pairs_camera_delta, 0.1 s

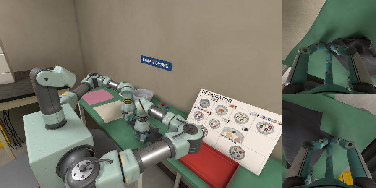R 7 270 819, -1 89 45, -89 20 -41, 16, tips 0 -12 147, 13 8 147, -17 12 147. L -89 187 984, -1 89 45, 93 -15 32, 18, tips 0 14 147, 17 -12 147, -14 -8 147. Base. Camera 616, 3 -90 -44

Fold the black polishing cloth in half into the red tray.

R: position x=+5 y=+3 z=+2 rotation rx=-0.4 ry=+0.2 rz=-0.2 grip=-9 thumb thumb_x=+0 thumb_y=+5 thumb_z=+0 index index_x=-5 index_y=-3 index_z=+0 middle middle_x=+4 middle_y=-4 middle_z=+0 | L: position x=+5 y=+3 z=+2 rotation rx=-0.2 ry=+0.3 rz=-0.1 grip=-9 thumb thumb_x=+0 thumb_y=-5 thumb_z=+0 index index_x=-4 index_y=+4 index_z=+0 middle middle_x=+5 middle_y=+3 middle_z=+0 | base forward=+0 left=+0 turn_left=+0.0
